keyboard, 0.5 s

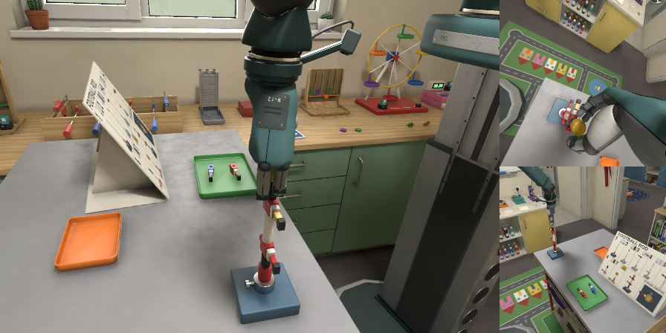R 41 227 415, 3 82 57, -12 57 -81, 39, tips 15 20 124, 24 74 126, 6 74 126. Base. Camera 1282, 2 47 88, 100 -4 0

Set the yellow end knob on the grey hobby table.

> r3 w2 k18 e30 j12 x1
